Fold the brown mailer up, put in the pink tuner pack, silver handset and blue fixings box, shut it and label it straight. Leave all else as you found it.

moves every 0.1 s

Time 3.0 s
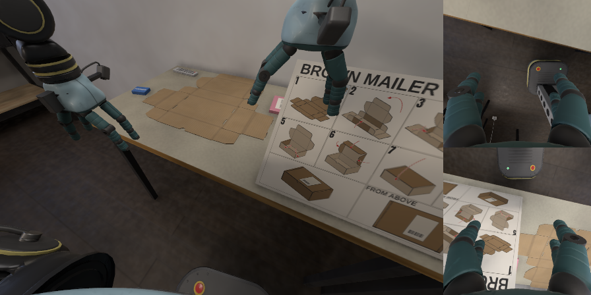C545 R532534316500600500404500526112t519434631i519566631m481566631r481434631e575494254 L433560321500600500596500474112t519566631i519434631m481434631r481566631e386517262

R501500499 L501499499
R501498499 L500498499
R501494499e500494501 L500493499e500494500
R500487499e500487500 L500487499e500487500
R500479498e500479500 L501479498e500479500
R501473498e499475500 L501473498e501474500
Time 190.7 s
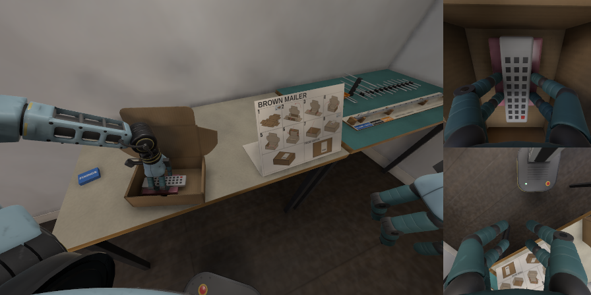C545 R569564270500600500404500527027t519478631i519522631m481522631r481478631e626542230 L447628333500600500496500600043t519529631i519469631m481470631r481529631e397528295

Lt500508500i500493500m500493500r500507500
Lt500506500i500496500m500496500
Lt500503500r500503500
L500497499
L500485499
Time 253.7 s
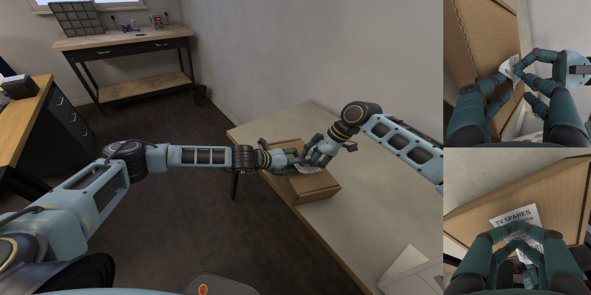C545 R581613343475597505483501401000t518497629i519506629m481505630r481495630e609559265 L565609337589541522543410495027t518519631i519476632m481481631r481519631e439577315

L452494493i500505497e455493495
Rt501518490i500472483m500473483r500527482 L458495494i500505498
Rt501515492i500476487m500477487r500523486 L475498495i500502500
Rt501512495i500482492m500483491r500518491 Li500501501
Rt501508498i500488496m500489495r500512495 Li500500501
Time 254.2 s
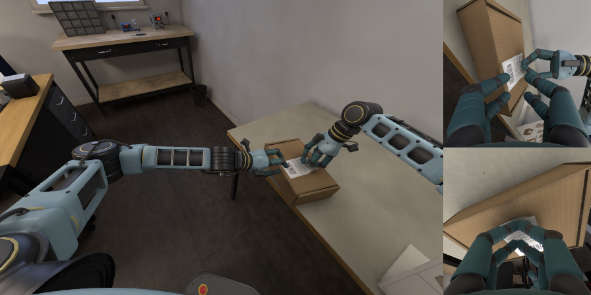C545 R582613343475597505483501401000t518497630i519506629m481505630r481495630e610559265 L550607335588541523543410495022t518519631i519481630m481481631r481519631e427575314

Rt501505499i500492498m500493497r500507497
hold
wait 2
L502501501
hold
hold
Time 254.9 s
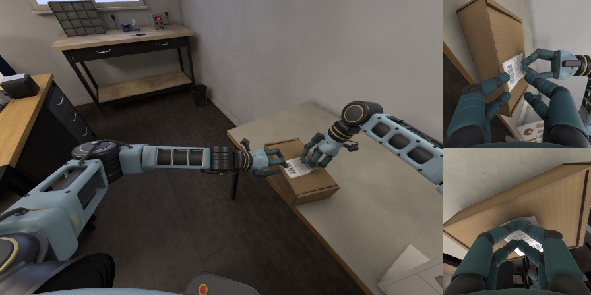C545 R582613343475597505483501401000t518497630i519507630m481506631r481494631e610559265 L550607335588541523543410495022t518519631i519481631m481481631r481519631e427575314

hold
hold
R503508498 L492494512497500503500t501512500i500488500m500488500r500512499
R505508499 L484487525493499506500t501519500i500481500m500481500r500519499
R506507499 L476481537491498508500t500516500
R508507500 L474478540490498509500i500490500r500510500
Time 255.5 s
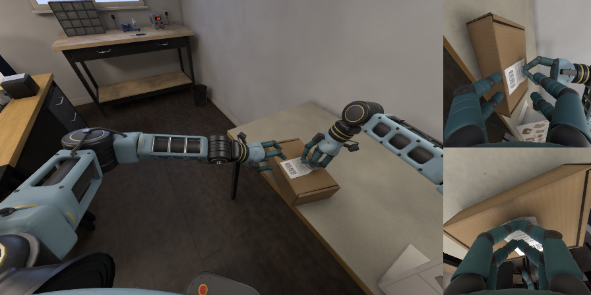C545 R583613343475597505483501401000t518497630i519507630m481506631r481494631e610559265 L546604342586546521547412501053t519535631i519466631m481466631r481534631e425565316

R509507500 L474477541490497509500
R510507500 L476478538490498508500t500501500
L484485526
R507507499 L493492512496500503500
hold
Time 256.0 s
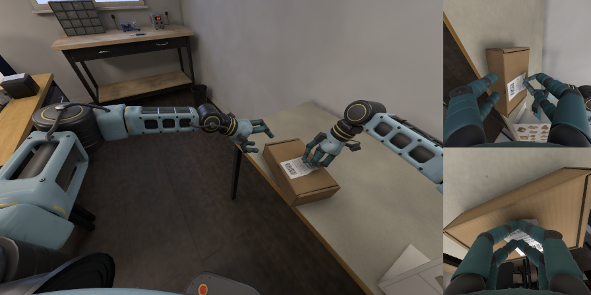C545 R585613344475597505483500401000t518496631i519507631m481506631r481494631e610559265 L537597355581556517555417511059t518538631i519462631m481462631r481538631e424552317

hold
hold
hold
hold
R501498498 L501500500
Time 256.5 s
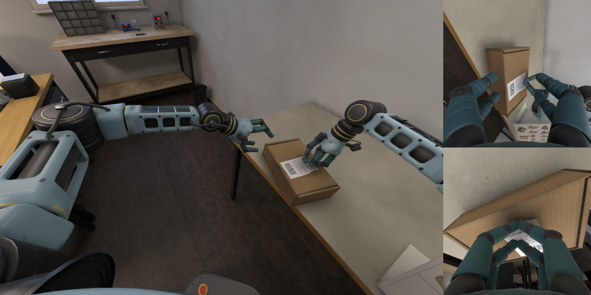C545 R585613344475597505483501401000t518496631i519507631m481506631r481494631e610559265 L537596355580557517556418512059t518538631i519462631m481462631r481538631e424552317

R497490498500498499500
R486489496500490493500r500509496
R472490492500481486500t500507497i500489495m500491496r500510495e490489511
R462496488500474480500t500507496i500487494m500489495r500511494e485486517
R460499488500472479500t500508496i500486494m500488495r500512494e482489518
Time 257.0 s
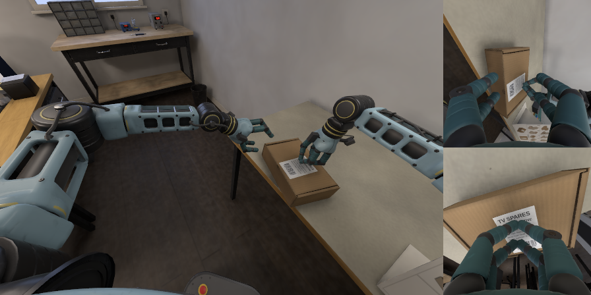C545 R577610341487599501500501400000t519496631i519508631m481506631r481495631e607556267 L536597355580557517556418512059t518538631i519462631m481462631r481538631e422552316

R471507491500480485500t500509496i500485493m500487494r500513494e485496515
R483512494500489492500t500510495i500484492m500486493r500514493
R494516497t500511495i500483492m500484492r500516492
R498513498t500509496i500486494m500487494r500513494
R499508499t500502499i500495498m500497498r500504498
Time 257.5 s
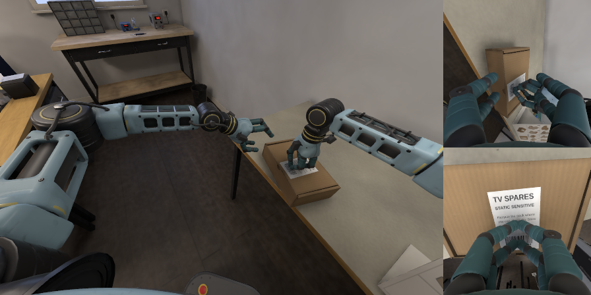C545 R570614339501600500518500402000t519496631i519507631m481506631r481495631e604555271 L537596355580557517556418512059t518538631i519462631m481462631r481538631e423551316

Ri500496498r500503498
R499505499t500509495i500485492m500486493r500514492
Rt500514492i500478487m500479488r500521487
Rt500515492i500477487m500478487r500522487
R500504499t500515491i500476486m500477486r500523486
R500500499t500513493i500479488m500480488r500520488
R500493499t500500498i500494496m500495496r500505496
